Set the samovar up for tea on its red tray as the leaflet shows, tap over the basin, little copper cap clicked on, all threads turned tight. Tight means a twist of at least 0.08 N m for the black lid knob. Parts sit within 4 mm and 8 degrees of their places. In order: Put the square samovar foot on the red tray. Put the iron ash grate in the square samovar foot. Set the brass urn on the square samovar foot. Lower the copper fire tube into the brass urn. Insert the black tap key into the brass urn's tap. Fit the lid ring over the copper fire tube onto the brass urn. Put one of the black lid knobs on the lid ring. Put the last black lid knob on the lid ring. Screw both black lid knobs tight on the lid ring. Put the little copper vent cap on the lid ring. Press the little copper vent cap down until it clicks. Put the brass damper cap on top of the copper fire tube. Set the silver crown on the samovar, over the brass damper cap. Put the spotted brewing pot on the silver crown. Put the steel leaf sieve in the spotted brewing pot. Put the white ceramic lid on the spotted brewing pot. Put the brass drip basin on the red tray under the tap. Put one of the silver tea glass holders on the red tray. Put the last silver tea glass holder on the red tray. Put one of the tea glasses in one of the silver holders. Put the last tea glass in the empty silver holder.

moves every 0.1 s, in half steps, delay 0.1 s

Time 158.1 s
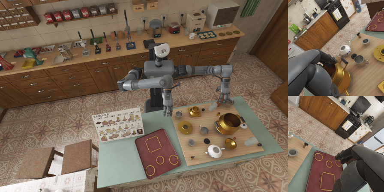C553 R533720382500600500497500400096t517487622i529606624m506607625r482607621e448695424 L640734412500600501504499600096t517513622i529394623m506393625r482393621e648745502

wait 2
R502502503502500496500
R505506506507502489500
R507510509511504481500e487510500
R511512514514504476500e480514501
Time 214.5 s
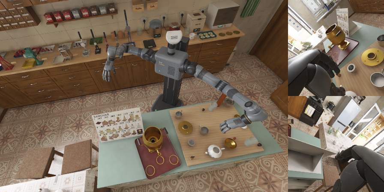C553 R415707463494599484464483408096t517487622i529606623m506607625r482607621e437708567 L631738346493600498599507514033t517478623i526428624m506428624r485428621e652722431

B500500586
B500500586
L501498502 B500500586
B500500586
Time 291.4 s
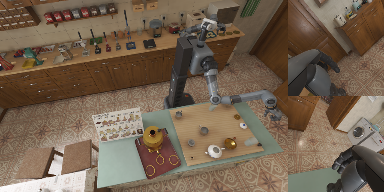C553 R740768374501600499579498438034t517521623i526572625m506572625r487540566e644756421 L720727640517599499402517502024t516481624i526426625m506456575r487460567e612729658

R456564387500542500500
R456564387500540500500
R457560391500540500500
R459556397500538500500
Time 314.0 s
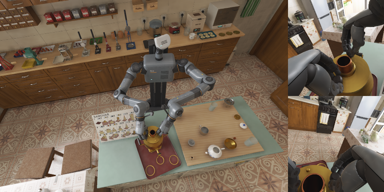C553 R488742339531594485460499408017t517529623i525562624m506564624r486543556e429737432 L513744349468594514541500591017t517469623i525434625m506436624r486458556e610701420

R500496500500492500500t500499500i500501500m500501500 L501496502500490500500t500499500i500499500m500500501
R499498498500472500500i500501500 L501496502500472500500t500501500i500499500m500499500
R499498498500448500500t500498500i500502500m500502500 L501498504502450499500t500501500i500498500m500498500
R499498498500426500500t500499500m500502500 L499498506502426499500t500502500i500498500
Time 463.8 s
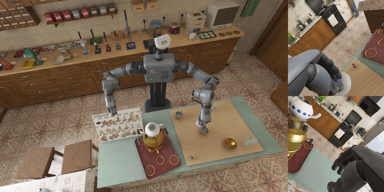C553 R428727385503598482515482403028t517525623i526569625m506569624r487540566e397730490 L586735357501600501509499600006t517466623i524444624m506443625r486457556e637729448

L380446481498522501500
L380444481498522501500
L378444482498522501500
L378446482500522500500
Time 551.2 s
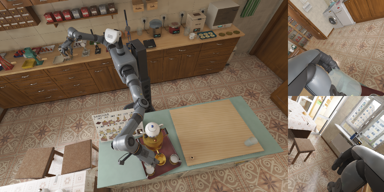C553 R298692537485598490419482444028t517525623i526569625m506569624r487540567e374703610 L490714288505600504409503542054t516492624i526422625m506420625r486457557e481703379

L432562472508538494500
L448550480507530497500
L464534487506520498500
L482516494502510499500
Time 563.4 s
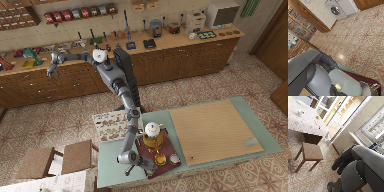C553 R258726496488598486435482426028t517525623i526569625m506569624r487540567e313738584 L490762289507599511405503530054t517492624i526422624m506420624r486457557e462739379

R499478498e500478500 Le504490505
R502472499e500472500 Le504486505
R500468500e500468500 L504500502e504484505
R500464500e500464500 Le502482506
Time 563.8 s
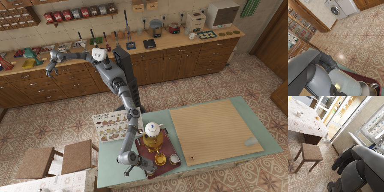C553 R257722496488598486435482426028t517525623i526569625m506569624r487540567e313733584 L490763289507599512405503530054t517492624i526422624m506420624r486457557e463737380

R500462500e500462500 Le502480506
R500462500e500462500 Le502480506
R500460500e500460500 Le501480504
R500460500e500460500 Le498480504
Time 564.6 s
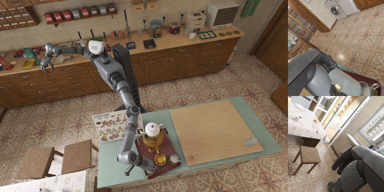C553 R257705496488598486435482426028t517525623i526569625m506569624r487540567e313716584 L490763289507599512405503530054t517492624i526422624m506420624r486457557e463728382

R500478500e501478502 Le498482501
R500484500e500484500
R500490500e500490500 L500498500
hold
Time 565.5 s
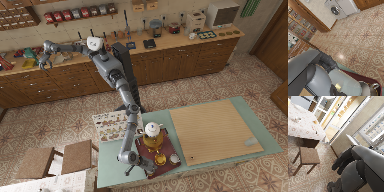C553 R257699496488598486435482426028t517525623i526569625m506569624r487540567e314710584 L490763289507599512405503530054t517492624i526422624m506420624r486457557e463724382

L502544499
L503546500
L503540500
L502530499
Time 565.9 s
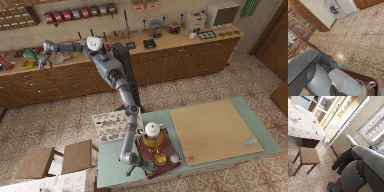C553 R257699496488598486435482426028t517525623i526569625m506569624r487540567e314710584 L491772289506599511405503530054t517492624i526422624m506420624r486457557e461727383

L500522500
L500518503
L501520502
L500526500
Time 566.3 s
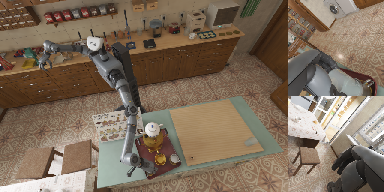C553 R257699496488598486435482426028t517525623i526569625m506569624r487540567e314710584 L491777289507599511405503530054t517492624i526422624m506420624r486457557e460728383

L499534498
L499540498
L500534500
L500524500
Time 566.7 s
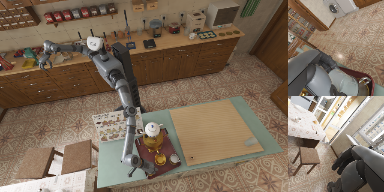C553 R257699496488598486435482426028t517525623i526569625m506569624r487540567e314710584 L491785289507599511405503530054t517492624i526422624m506420624r486457557e456730382

L501514502
hold
hold
Lt500494500i500503500m500503500
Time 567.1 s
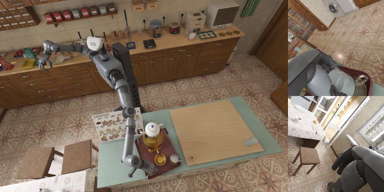C553 R257699496488598486435482426028t517525623i526569625m506569624r487540567e314710584 L491788289507599511405503530054t517492624i526422624m506420624r486457557e454730382

R500500500 L500498500t499500500i500501500m500501500
Lt500501500i500499500m500499500
L500492500t500501500i500498500m500498500
L500468500t500501500i500497500m500497500
L500440500t500502500i500497500m500497500
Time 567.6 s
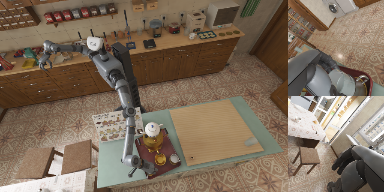C553 R257699496488598486435482426028t517525623i526569625m506569624r487540567e314710584 L491787289506599511405503530058t516494624i527421625m506418625r486457557e455730382

L501406502t500507500i501490500m500492500r500501504
L501380502t500504500r500502506
L498368501t500501500r500502507
L498366501r500501505
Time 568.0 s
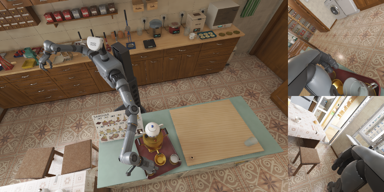C553 R257699496488598486435482426028t517525623i526569625m506569624r487540567e314710584 L491765289507599510405503530071t516499624i527411625m506411625r487459561e462726383

L498366501i500499500r500501504e511440488
L498366501501502502500e504434486
L506364501500510503500
L510368497498522504500
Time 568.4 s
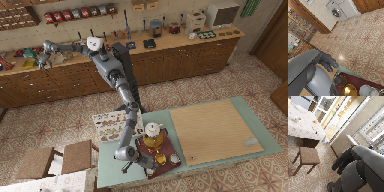C553 R257699496488598486435482426028t517525623i526569625m506569624r487540567e313710584 L491736289506599511405503532071t516497624i528410625m506410625r487460566e464714380

L521384494497544505500
L530402489493562508500
L534422485492572509500
L534440485492574509500
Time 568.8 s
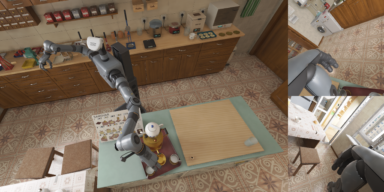C553 R257699496488598486435482426028t517525623i526569625m506569624r487540567e314710584 L495712287504600505423500564071t516497624i528410625m506410625r487460566e468703382

L528460488492562506500
L520474489494546505500
R498500501 L509486493497526502500
hold
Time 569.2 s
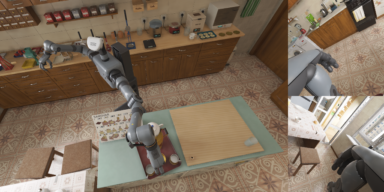C553 R257699496488598486435482426028t517525623i526569625m506569624r487540567e313710584 L501703284500600500456500590071t516497624i528410625m506410625r487460566e471698384

hold
L500502500500500500500
hold
hold
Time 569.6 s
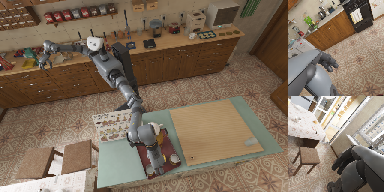C553 R257699496488598486435482426028t517525623i526569625m506569624r487540567e314710584 L501703284500600500457500590071t516497624i528410625m506410625r487460566e471697383

hold
B499500493
B497500480
R500500503 L497498500 B495500463
L496498501 B494500449
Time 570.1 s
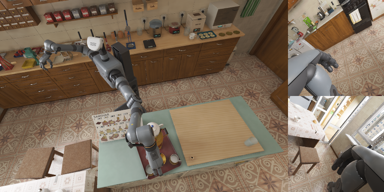C553 R258699499488598487433482428028t517525623i526569625m506569624r487540567e316710587 L497703282500600500459500591071t516497624i528410625m506410625r487460566e469697383

R499502506 L494496502 B492500439
B491501432
B490501427
R501498502 L500500500 B490501426
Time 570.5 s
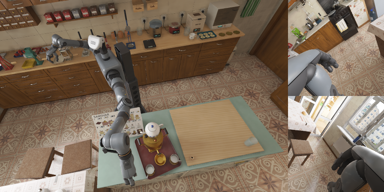C553 R262700528486598489422482440028t517525623i526569625m506569624r487540567e335711604 L460703273500600500475500597071t516497624i528410625m506410625r487460566e451697377

B491501429
B492501434
L500500500 B492501442
L502500499 B493500454
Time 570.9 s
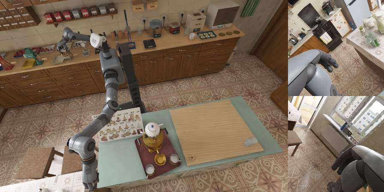C553 R275699563484598492411482459028t517525623i526569625m506569624r487540567e362711621 L413703271500600500497500600071t516497624i528410625m506410625r487460566e426697374

L504500499 B496500467
R502498496 L506500498 B498500481
B498500494
R496500495 L503502498 B494500500
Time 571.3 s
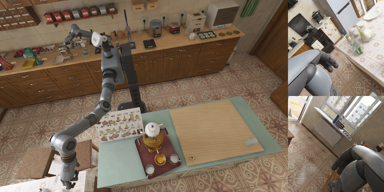C553 R285699579483598494407482469028t517525623i526569625m506569624r487540567e377711627 L390703274500600500508500600071t516497624i528410625m506410625r487460566e414697374

B486500500
L506500501 B477500498
B468500496
B461500495
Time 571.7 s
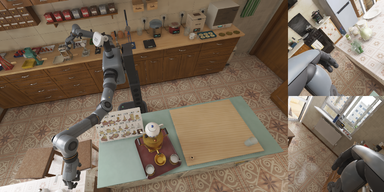C553 R289700579483598494407482469028t517525623i526569625m506569624r487540567e383710628 L395704274500600500508500600071t516497624i528410625m506410625r487460566e419697375

B454501493
B448501493
B443501493
B439500495
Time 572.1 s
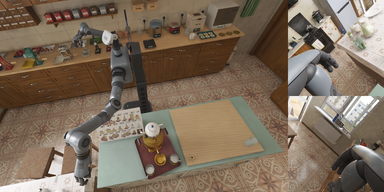C553 R308700584483598494406482470028t517525623i526569625m506569624r487540567e405710631 L407703277500600500510500600071t516497624i528410625m506410625r487460566e436697378

B435500494
B432501492
B430501490
B429501492
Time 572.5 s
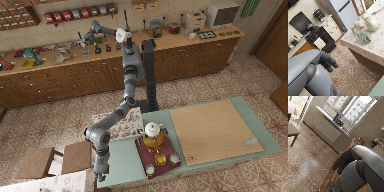C553 R340699590483598495406482472028t517525623i526569625m506569624r487540567e435710635 L433703282500600500512500599071t516497624i528410625m506410625r487460566e461697382

B430500494
B432500493
B435501492
B438501491
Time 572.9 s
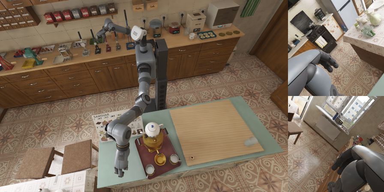C553 R373699597482598495405482475028t517525623i526569625m506569624r487540567e468710639 L459703286500600500514500599071t516497624i528410625m506410625r487460566e489697385

B442501494
B448500496
B454500496
B461500496
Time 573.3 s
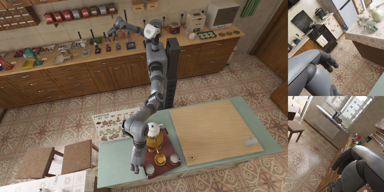C553 R398699601482598495404482477028t517525623i526569625m506569624r487540567e497710642 L477703289500600500516500599071t516497624i528410625m506410625r487460566e511697387

B468500495
B476500497
B485500498
B493500499
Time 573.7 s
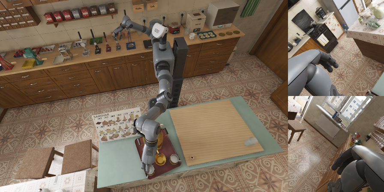C553 R416699604482598496404482478028t517525623i526569625m506569624r487540567e512710643 L491703290499600500518500598071t516497624i528410625m506410625r487460566e524697388

B498500503
B499500512
B497500524
L507498499 B495500536
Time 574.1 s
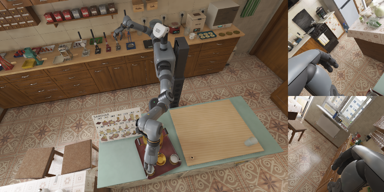C553 R416700602483598496404482477028t517525623i526569625m506569624r487540567e513710643 L495703289500600500517500599071t516497624i528410625m506410625r487460566e528697388

R505496496 B493500546
B492500554
L502502499 B491500561
B491500567
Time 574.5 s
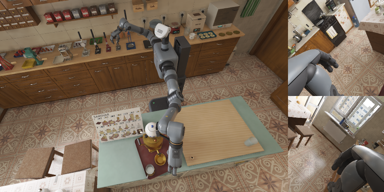C553 R410699585483598493408482465028t517525623i526569625m506569624r487540567e500710637 L528703285500600500504500600071t516497624i528410625m506410625r487460566e547697387

R500500500 L503500500 B490499573
R502500499 B489499578
B488499581
L503498500 B488499581
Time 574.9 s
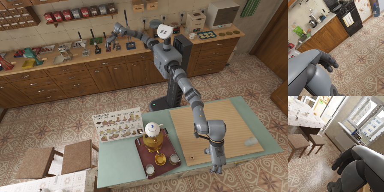C553 R402700555485598490418482446028t517525623i526569625m506569624r487540567e480710625 L582703287500600500483500598071t516497624i528410625m506410625r487460566e579697390

B488499580
B489499578
B489499575
B490499570
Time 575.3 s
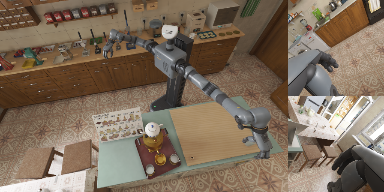C553 R403699520488598487433482428028t517525623i526569625m506569624r487540567e461710607 L641703302500600500460500591071t516497624i528410625m506410625r487460566e613697402

B490499564
L498500501 B492499556
B493500548
R497500502 L494498499 B494500538
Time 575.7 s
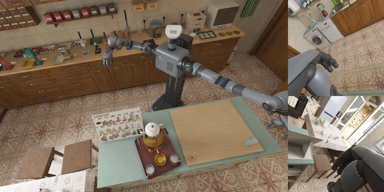C553 R409699492491598485448482416028t517525623i526569625m506569624r487540567e449710589 L686703326500600500442500582071t516497624i528410625m506410625r487460566e639697418

B496500528
B498500518
R497502502 L495500497
hold
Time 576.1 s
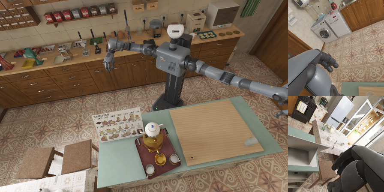C553 R414699480492598484456482412028t517525623i526569625m506569624r487540567e445710580 L704703339500600499435500576071t516497624i528410625m506410625r487460566e649697427

hold
hold
hold
hold
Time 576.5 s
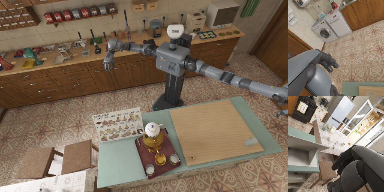C553 R413700480492598484456482412028t517525623i526569625m506569624r487540567e445711580 L703703339500600500435500576071t516497624i528410625m506410625r487460566e649697427

hold
R500500500
hold
hold
L496514495494484492500
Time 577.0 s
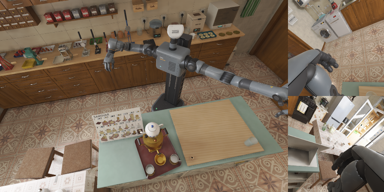C553 R413700480492598484456482412028t517525623i526569625m506569624r487540567e445711580 L703703339500600500435500576071t516497624i528410625m506410625r487460566e649697427

L491532492488466484500
L490564490484454480500
L490590490483454478500
L494614492488470484500
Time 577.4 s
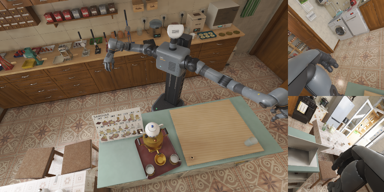C553 R413700480492598484456482412028t517525623i526569625m506569624r487540567e445711580 L702713337513599492419516556071t516497624i528410625m506410625r487460566e651710430

L498624497
L500628500e500560528
L500626500
L500626500
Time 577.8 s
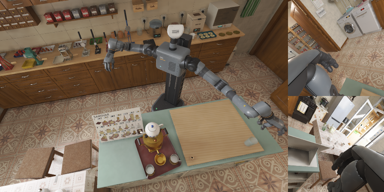C553 R414699480492598484456482412028t517525623i526569625m506569624r487540567e445710580 L702740336519598489415522548071t516497624i528410625m506410625r487460566e651727435

L500626500
L500622500
L499614498
L499588498
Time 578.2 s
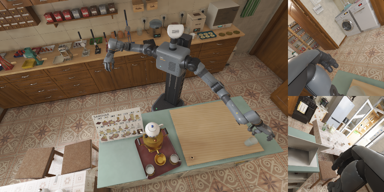C553 R413700480492598484456482412028t517525623i526569625m506569624r487540567e445710580 L702763336518598489415521548071t516497624i528410625m506410625r487460566e648737439

L500560500
L500530500
hold
hold
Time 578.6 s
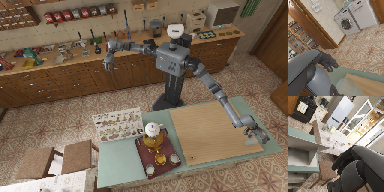C553 R413699480492598484456482412028t517525623i526569625m506569624r487540567e445711580 L702778336518598489415521548071t516497624i528410625m506410625r487460566e645741440

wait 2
L500526503e502502503
L498550504
L498556504
L498548501
